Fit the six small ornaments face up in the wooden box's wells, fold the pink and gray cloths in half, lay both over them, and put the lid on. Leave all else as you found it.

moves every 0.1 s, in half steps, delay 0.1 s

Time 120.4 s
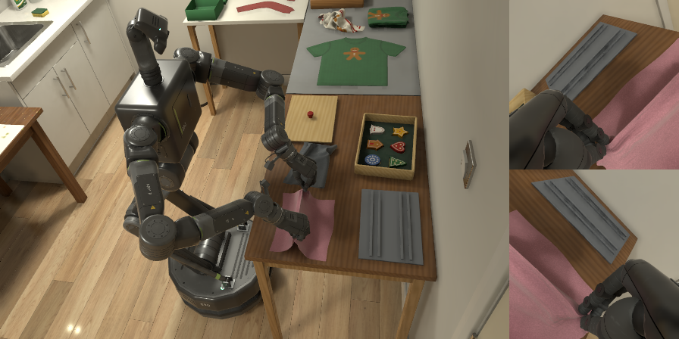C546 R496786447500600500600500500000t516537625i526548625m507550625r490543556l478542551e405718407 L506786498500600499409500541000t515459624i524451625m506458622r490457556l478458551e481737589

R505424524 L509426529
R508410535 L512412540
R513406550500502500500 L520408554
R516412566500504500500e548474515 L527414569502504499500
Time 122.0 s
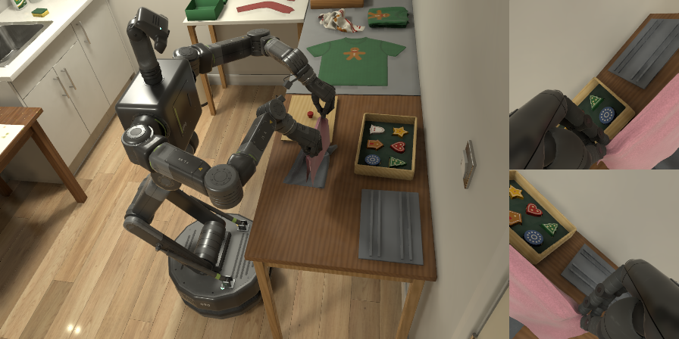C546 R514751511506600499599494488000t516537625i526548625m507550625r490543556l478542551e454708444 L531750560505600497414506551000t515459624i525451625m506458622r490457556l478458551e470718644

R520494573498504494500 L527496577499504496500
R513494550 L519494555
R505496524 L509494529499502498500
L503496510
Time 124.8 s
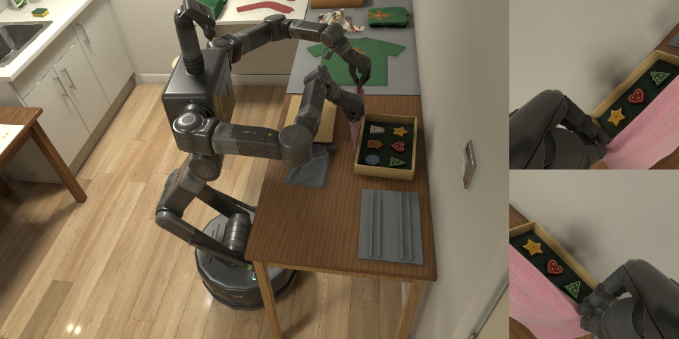C546 R554750543509600499599491493000t516537625i526548625m507550625r490543556l478542551e499707469 L568750593508600495412509547000t516459624i525451625m506458622r490457556l478458551e490717664

R499498498500500500500 L499498498
R498498499
hold
hold
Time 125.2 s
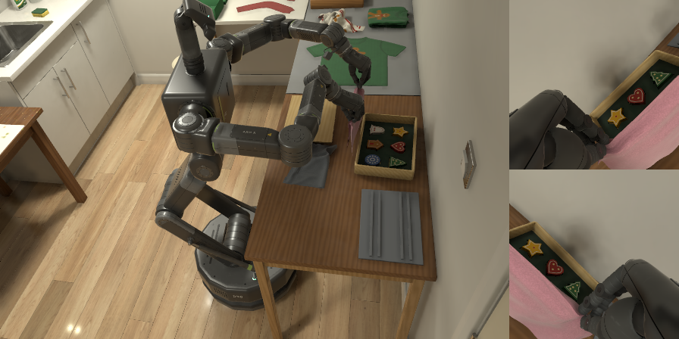C546 R554750544509600500599491493000t516537625i526548625m507550625r490543556l478542551e500708469 L569750593508600495412509547000t516459624i524451625m506458622r490457556l478458551e490717664

hold
hold
hold
hold
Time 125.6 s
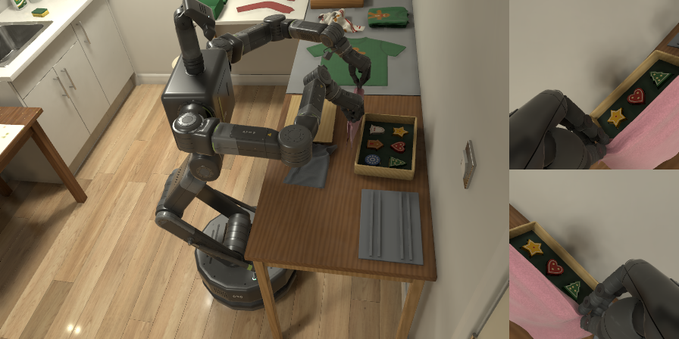C546 R554750544509600499599491493000t516537625i526548625m507550625r490543556l478542551e499708469 L568750593508600495412509547000t516459624i524451625m506458622r490457556l478458551e490717664

hold
hold
hold
hold
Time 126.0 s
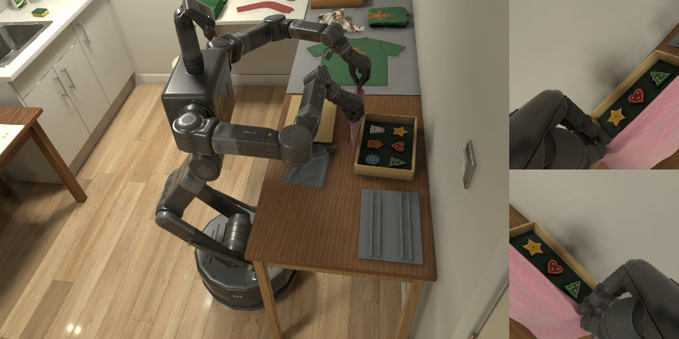C546 R554750543509600499599491493000t516537625i526548625m507550625r490543556l478542551e499707469 L568750593508600495412509547000t516459624i524451625m506458622r490457556l478458551e490717664

hold
hold
hold
hold
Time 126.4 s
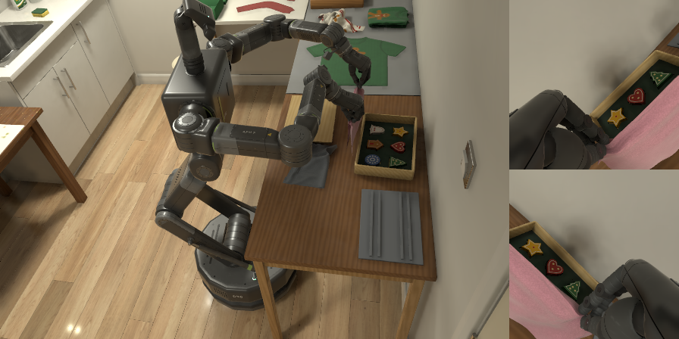C546 R554750543509600499599491493000t516537625i526548625m507550625r490543556l478542551e499707469 L568750593508600495412509547000t516459624i524451625m506458622r490457556l478458551e490717664

hold
hold
hold
R517504487499500498500 L516504489499500498500
R537512476501500496500 L535512479499500496500
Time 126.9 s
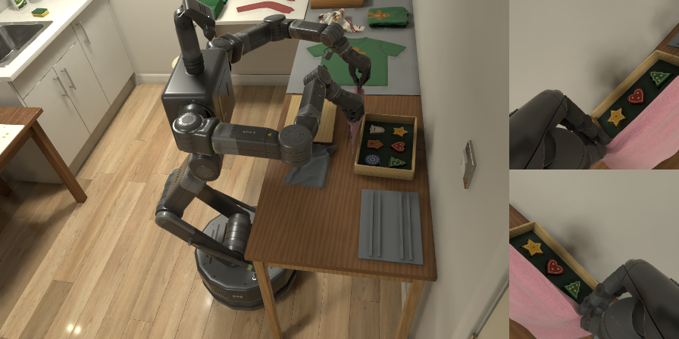C546 R554750543509600499599491493000t516537625i526548625m507550625r490543556l478542551e499707469 L569750593508600495412509547000t516459624i524451625m506458622r490457556l478458551e490717664

R557526466500500492500 L553524469498500492500
R564538462499500490500 L563536467497500490500
R553554469499500490500 L555554473495500491500
R542568479500500487500e499536502 L543568483495500489500
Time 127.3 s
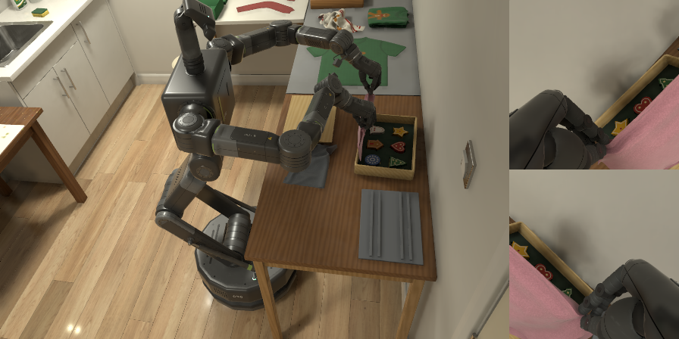C546 R567757537515599499599485493000t516538625i526548625m507550625r490543556l478542551e499713468 L581758587513599493413515547000t516459624i524451625m506458622r490457556l478458551e497722655

R535576485500500487500 L534574490495500489500
R538574487500500487500 L536572489497500489500
R545572484498500488500 L546572486497500489500
R553570482498500488500 L552570485495500489500e518532457
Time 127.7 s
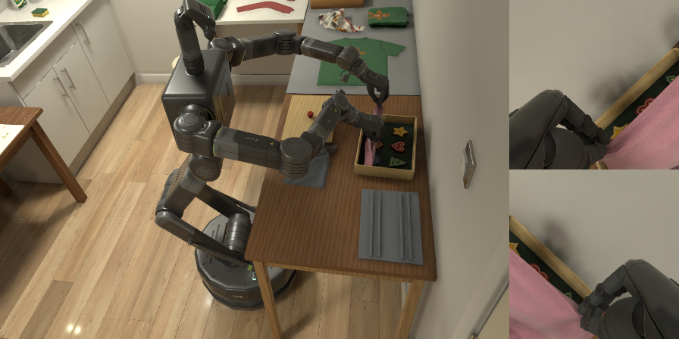C546 R574771535522598499597478493000t516538625i526548625m507550625r490543556l478542551e498719468 L588771585519598490414521546000t516459624i524451625m506458622r490457556l478458551e498728652

R555568481500500487500 L554566484495500489500e519528453
R553564482500500487500 L554562484495500489500e518528449
R545556482498500488500 L546556486495500489500e518528449
R538548487499500490500 L538548489497498489500
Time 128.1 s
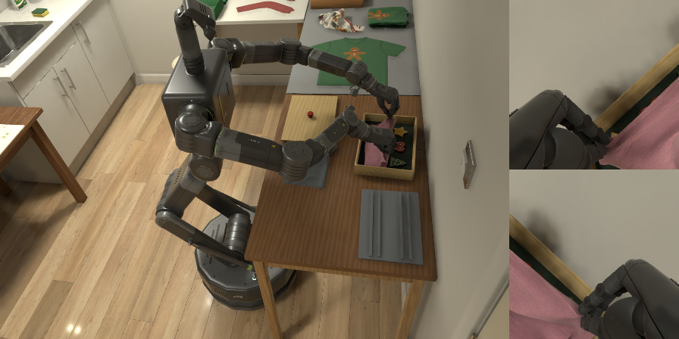C546 R585784531529596498595471493000t516538625i526548625m507550625r490543556l478542551e498727473 L600784581525596486416529546000t516459624i524451625m506458622r490457556l478458551e502734643

R534544488499500490500 L535544492497498490500
R532546488501500489500 L533544490496500493500
R530542487502500491500 L531538491496500493500
R524536489500500494500 L525532493498498492500
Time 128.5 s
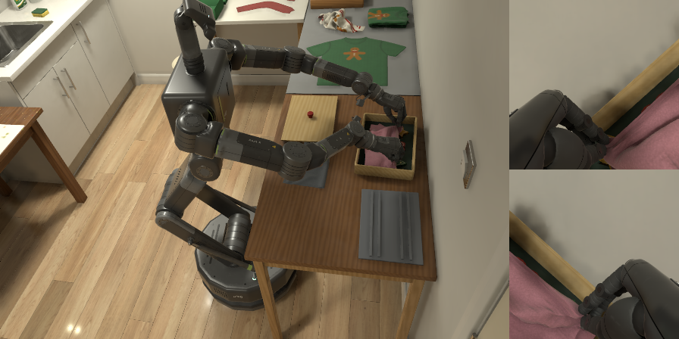C546 R593793529535594497593465493000t515538625i526548625m507550625r490543556l478542551e497733479 L607794579530594483417534544000t516459624i524451625m506458622r490457556l478458551e505739633

R515520493 L513518496
hold
R497500497499500498500 L498498501499500498500
R497498497
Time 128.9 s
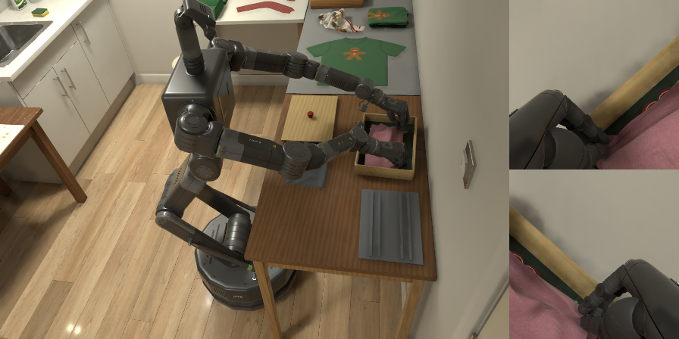C546 R596797528537593497593463493000t515538625i526548625m507550625r490543556l478542551e497736483 L610797578533593483418537543000t516459624i524451625m506458622r490457556l478458551e506741627

hold
hold
Rt502523491i495491496m499492495r500500501 Lt502482492i496509496m499502498r500500501
Rt501510495i498501499m499501498r500499504l500500502 Lt500494497i499497500m501492501r500501502l501502502
Rt500496499i499511501m499512500r500498509l501498504 Lt500508500i500490501m501485503r500501505l501502506
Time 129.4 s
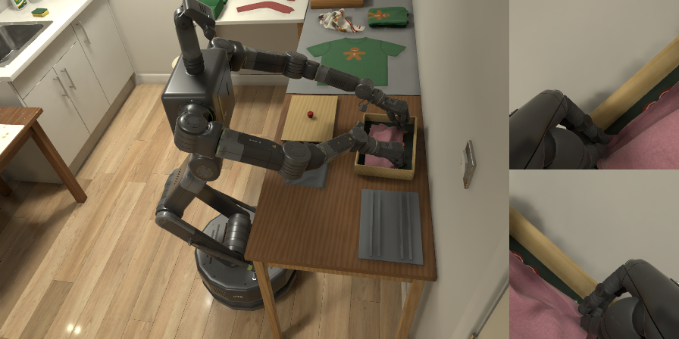C546 R596797528537593497593463493000t515538625i525548625m507550625r490543556l478542551e497736483 L611797578533593482418538543000t515459624i524451625m505458622r490457556l478458551e506741627

Rt499490500i500516501m500515501r500499506l501497507 Lt500512501i500488500m501482503r500502505l501502507
Rt499487501i500516500m499514501 Lt499514501i499489498m501483503r500501504l500501505
Rt500492500i499508499m500506500r500500502l500499504 Lt499511501i500489499m500489501
Ri499502499 Lt500510500i500494500r500500502l500500502
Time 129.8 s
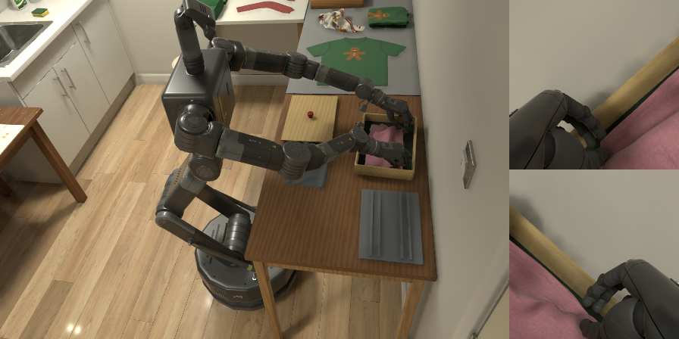C546 R596797528537593497593463493018t515531625i525564626m507564625r490541563l479539558e497736483 L611797579533593482418538543011t515466624i523440625m506440625r490459562l479461558e506741627

Rm500499500 Lr500500502
R498486501i500499500r500499501 L495488497t500508501r500500502
R498464501e507478488 L495468497t500507501r500500502
R492442502501500502500e510464478 L489446499501502502500t500505501
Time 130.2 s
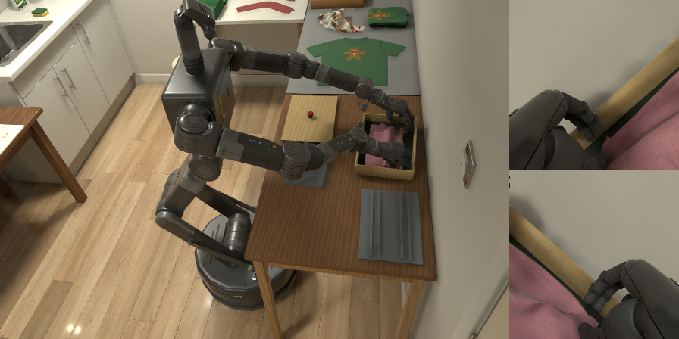C546 R596797528537593497593463493023t515528624i524566625m506566625r490541565l478539559e497736483 L611796579533593482418538543023t515473623i523434625m506434625r490459564l479461560e506741627

R481432506500500506500r500500501e511456474 L480430502504502505500t500498500r500501501
R464432513503500516500 L461428510508500514500t500496500r500501501
R444440521502500529500 L442436515514500525500t500495500
R428452524502500533500 L425450514515500529500e492454550
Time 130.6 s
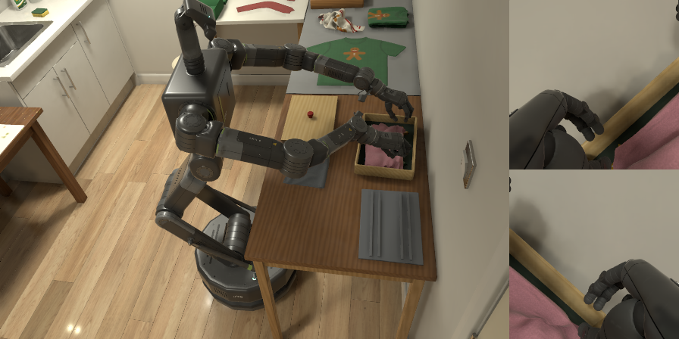C546 R593785530533594497594467493023t515528624i524565625m506565625r490540566l478539559e498728478 L607785580529594485417533545025t515475624i523434625m506434625r490460566l479461560e505735635

R417468516501498531500 L416466504514502527500
R407486503502498527500 L405486491513504523500
R400502486502498520500e486492446 L399502476510508518500
R395512477501498516500e480498439 L395510464508508514500
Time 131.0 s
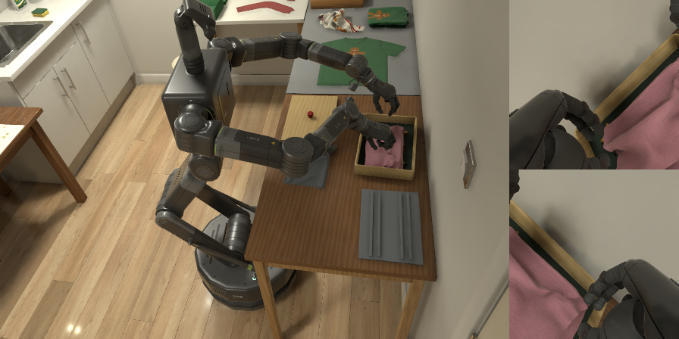C546 R576778533513599499599487493023t515528624i524565625m506565625r490540566l478539559e498722471 L590778582512599495413513548023t515472624i523434625m506434625r490460566l479461560e503728645

R394516475500496515500e478502440 L395514463508508514500
R394518475500496515500e475508445 L395516463507508515500
R394518475501498516500e474508447 L395518464506508513500
R394516475501498516500e473508452 L395514463508508512500
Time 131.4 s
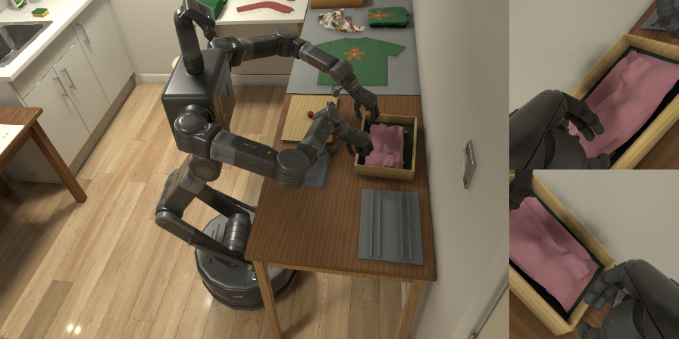C546 R555781529503600499600497496023t515528624i524565625m506565625r490540566l478539559e494722459 L569781576502600500415502553022t515472624i523434625m506434625r490460566l479461560e499729651

R394518475500498515500e471510452 L395516463508508512500
R396518475502498514500e473506458 L397514464508508512500
R401516477502498514500 L402514467506508513500
R413514480500498513500 L416512469505508511500
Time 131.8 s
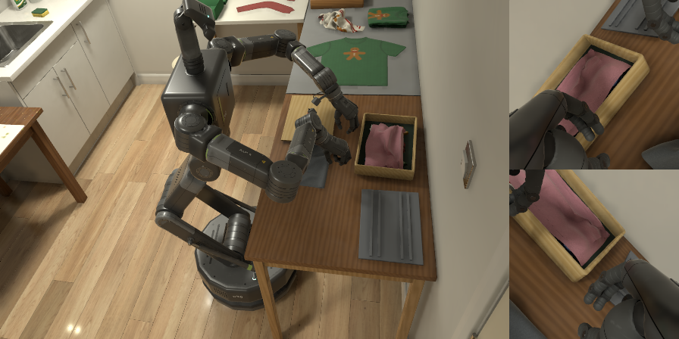C546 R534785525494600500600506497023t515528624i524565625m506565625r490540566l478539559e488724450 L548785569495600505418493557022t515472624i523434625m506434625r490460566l479461560e497730652

R433510485499498511500 L434510476505506509500
R460506491500498506500 L458506485
R482502495
R494500500
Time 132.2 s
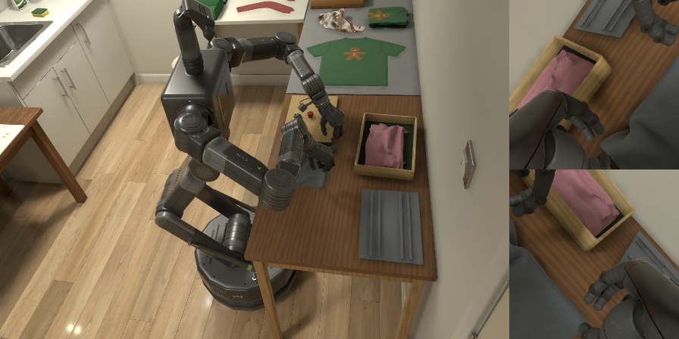C546 R520787521487599500599513498023t515528624i524565625m506565625r490540566l478539559e484725445 L534787565489599508421486560022t515472624i523434625m506434625r490460566l479461560e497733651

hold
hold
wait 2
R498498499 L497496497
hold
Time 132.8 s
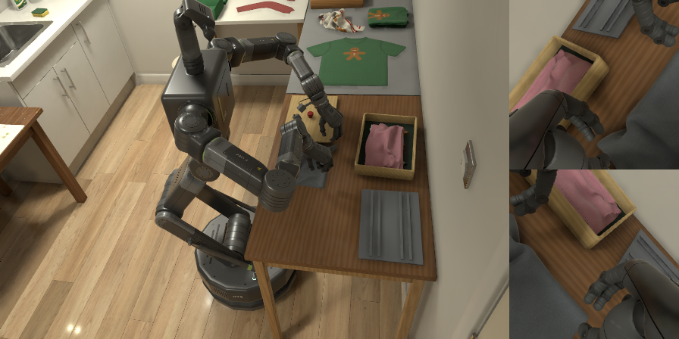C546 R519787521486599500599514499023t515528624i524565625m506565625r490540566l478539559e484725444 L534787564489599508421486560022t515472624i523434625m506434625r490460566l479461560e497733651

hold
R498498499 L498498499
hold
hold
R503518497500502492500t500497500i500504500m500504500 L502518501496500493500t500504500i500497500m500497500e493504506
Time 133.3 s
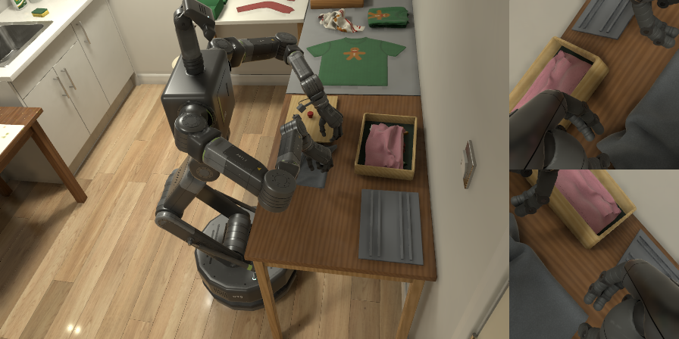C546 R519787521486599500599514499023t515528624i524565625m506565625r490540566l478539559e484725444 L534787564489599508421486560022t515472624i523434625m506434625r490460566l479461560e497733650

R507538494500504485500t500492500i500508500m500508500 L509538503492498488500t500508500i500492500m500492500
R505550494501504481500t500493500 L510552505489498484500
R505550494501504481500 L507552504487498485500
R501546498500504485500e491528505 L503546503490498488500
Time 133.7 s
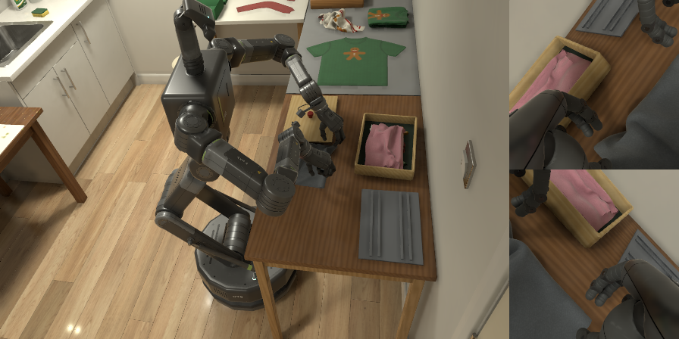C546 R521795520496600500600504496037t515521624i524572625m506573625r490540566l478539559e482730444 L536795564497600503420496560037t515479624i523427625m506427625r490460566l479461560e495735652

R501538498500502494500 L502538501496500495500
R499534498 L499534498
R499532498 L499532498
R498518501 L498518499
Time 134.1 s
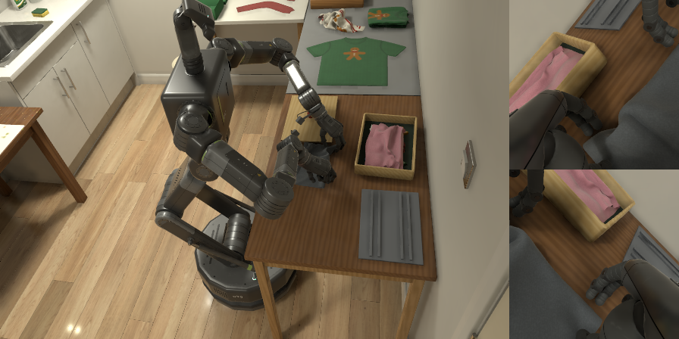C546 R521803520500600500600500495038t515520624i524573625m506573625r490540566l478539559e481735445 L537803564500600500420500560038t515480624i523426625m506426625r490460566l479461560e492740653

L498504501
hold
L498504501
Rt500500501
Rt500504500i500496500m500495500 Lt500495500i500504500m500505500
hold
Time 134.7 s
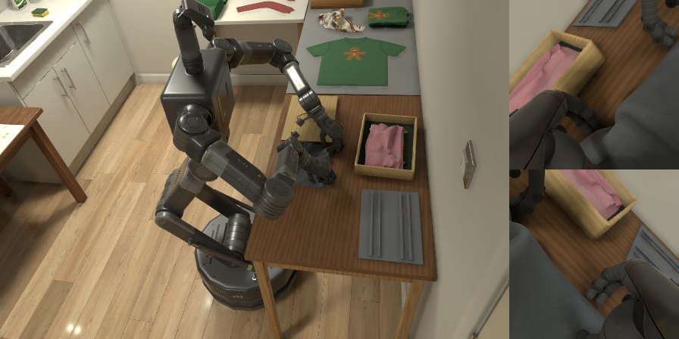C546 R521804520500600500600500495037t514521624i524572625m506572625r490540566l478539559e481736446 L537804564500600500420500560037t514480624i523427625m506427625r490460566l479461560e491741652

Rt501505500i500496500m500495500 Li500504500m500505500
Ri500496500m500495500 Lt501496500i500504500m500505500
Rt501504500i500496500m500495500 Lt501496500i500504500m500505500
Rt500505500i500496500m500495500 Lt501496500i500504500m500505500
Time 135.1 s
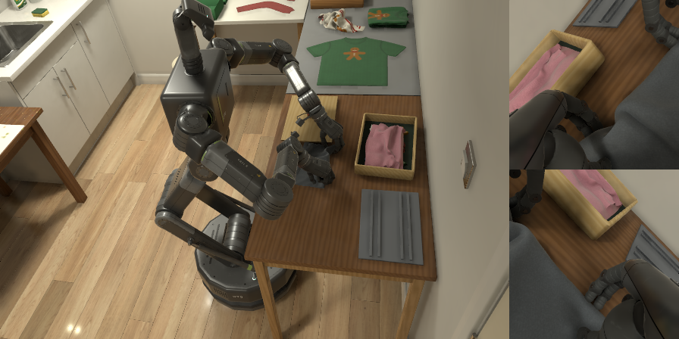C546 R521804520500600500600500495028t515524624i524567625m506566625r490540566l478539559e481736446 L537804564500600500420500560029t514477624i523432625m506433625r490460566l479461560e491741652

R499504498i500496500m500495500 Lt501495500i500504500m500505500
Rt500505500i500496500m500495500 Lt501495500i500504500m500505500
Rt500505500i500496500m500494500 Lt501495500i500504500m500505500
Rt501506500i500496500m500494500 Lt501494500i500504500m500505500
